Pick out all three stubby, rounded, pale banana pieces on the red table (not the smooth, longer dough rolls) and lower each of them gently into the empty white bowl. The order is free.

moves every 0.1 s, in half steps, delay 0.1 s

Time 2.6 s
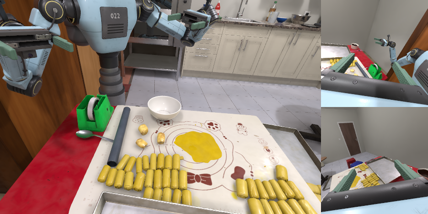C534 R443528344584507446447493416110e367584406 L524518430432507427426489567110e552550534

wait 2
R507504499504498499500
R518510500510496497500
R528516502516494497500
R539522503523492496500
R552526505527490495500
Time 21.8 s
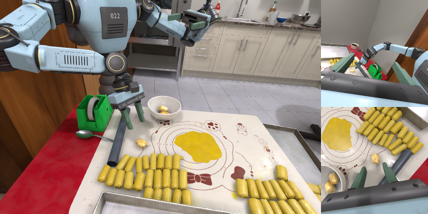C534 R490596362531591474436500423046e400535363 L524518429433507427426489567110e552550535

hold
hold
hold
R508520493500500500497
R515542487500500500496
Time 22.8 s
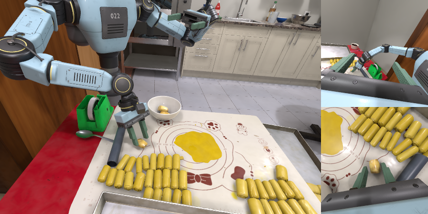C534 R495611357531592474436500423036e406542366 L524518430433507427426489567110e552550535

hold
hold
R500500500500500500497
R500500500500500500496
hold
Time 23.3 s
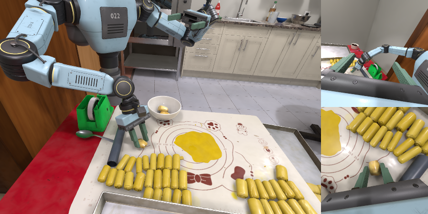C534 R496612357531591474436500423032e406543366 L524518430433507427426489567110e552550535

R500500500500500500497
hold
hold
R500496500
R498484501
R497466503
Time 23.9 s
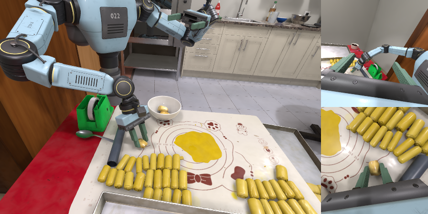C534 R496611357531592474436499423030e406542366 L524518430432507427426489567110e552550535

R495446504
R494438505e488468489
R495458504e493476492
Re497490497
R500500500500500500500
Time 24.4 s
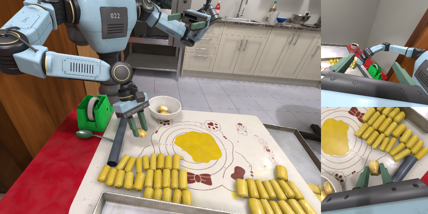C534 R494599358531591474436500423030e404536364 L524518430432507427426489567110e552550535

hold
R501496502
R508472512500498500500
R519448526500496500500
R536446542500492500500
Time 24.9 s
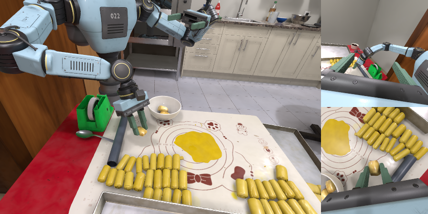C534 R496595360531591474437500422030e406534363 L524518429432507427426489567110e552550534

R551458556500490500500
R560476567500490500500
R560492573499492498500
R555500579499492498500
R549502582500490500500e561502524
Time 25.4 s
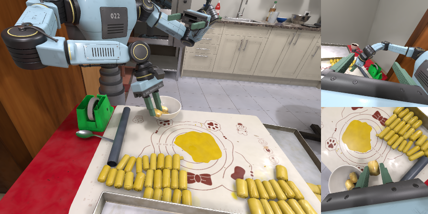C534 R510587377534591476444499417030e422534368 L524518430432507427426489567110e552550534

R548506583502490499500e560500527
R546508582500490497500e559508531
R541512570499492498500
R536514554500496500500
R522510531
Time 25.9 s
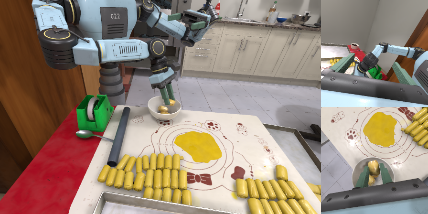C534 R523590398537591479451500413030e437536376 L524518430432507427426489567110e552550534

hold
hold
hold
hold
R500524500
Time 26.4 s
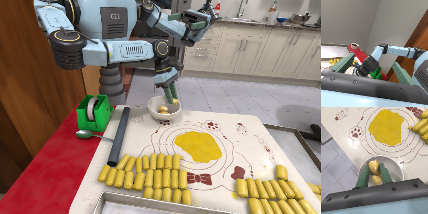C534 R524591400537591479451500413030e438536377 L524518430433507427426489567110e552550534

R498548501
R498552501
R500544500
R500532500
R500520500500500500507
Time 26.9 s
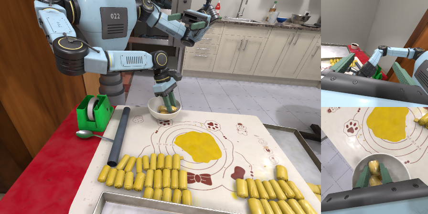C534 R524602401536591479451500413030e438542379 L524518430432507427426489567110e552550534

R500508500
hold
hold
hold
hold
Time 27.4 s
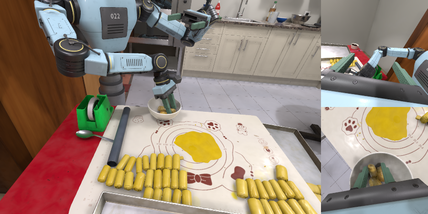C534 R524603401537591479451500413037e438543379 L524518430432507427426489567110e552550534

R500496500
R497470500
R494442502
R485420507
R475412511500498500540
R461412513500498500540e482452476
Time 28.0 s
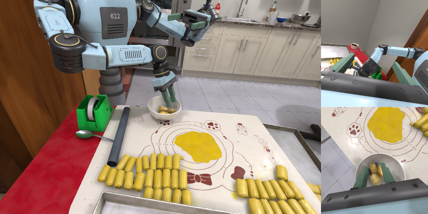C534 R522590402537591479451500413037e436535375 L524518430432507427426489567110e552550534

R448420516500500500540
R443436517501502502540
R448454516500500503540
R469474510498500501529
R490494503500500500500
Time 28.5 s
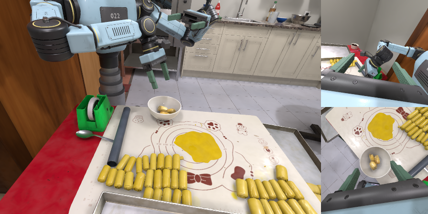C534 R509572406537591479451499413103e430527370 L524518430432507427426489567110e552550535

R500502500
hold
hold
hold
hold
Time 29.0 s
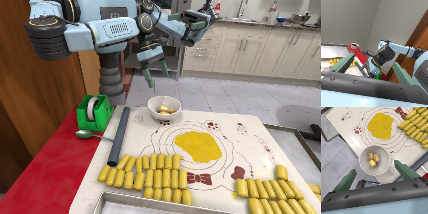C534 R508572406537591479451500413110e430527370 L524518430432507427426489567110e552550534

hold
hold
hold
hold
hold
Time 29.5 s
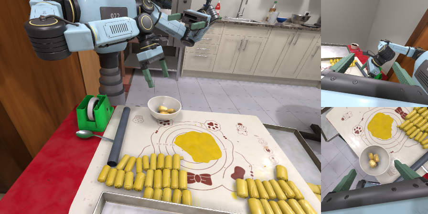C534 R508572406537591479451500413110e430527370 L524518430432507427426489567110e552550534

done
